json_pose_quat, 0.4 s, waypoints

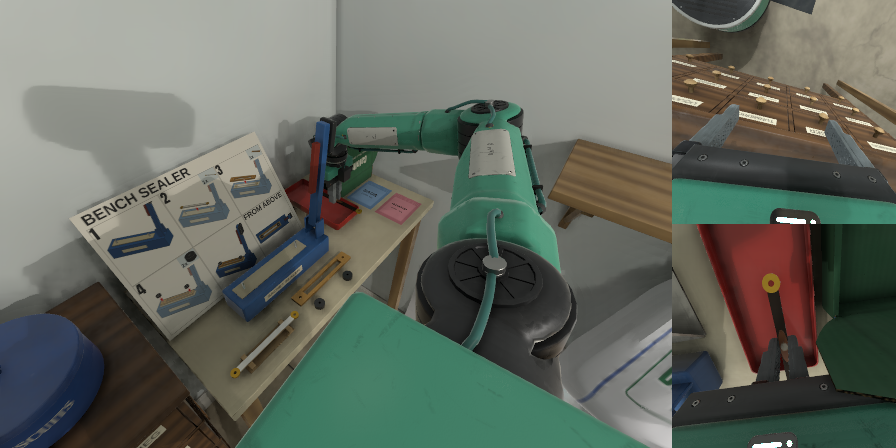R 517 -677 58, -2 1 -100, -8 -100 -1, 11. L 396 420 148, 0 0 -100, 0 100 0, 110. Base. Head -56 43. Camera 109 -70 629, 40 -61 -68, -83 -56 1
{"right": {"position": [0.517, -0.677, 0.058], "rotation": [0.004, -0.999, 0.040, 0.008], "gripper": 0.011}, "left": {"position": [0.396, 0.420, 0.148], "rotation": [0.002, 0.000, -1.000, 0.000], "gripper": 0.110}, "base": [0.000, 0.000, 0.000], "head": [-0.979, 0.744]}

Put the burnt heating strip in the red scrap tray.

{"right": {"position": [0.572, -0.680, 0.057], "rotation": [0.000, -0.999, 0.042, 0.005], "gripper": 0.007}, "left": {"rotation": [0.003, 0.000, -1.000, 0.001]}, "head": [-0.977, 0.745]}
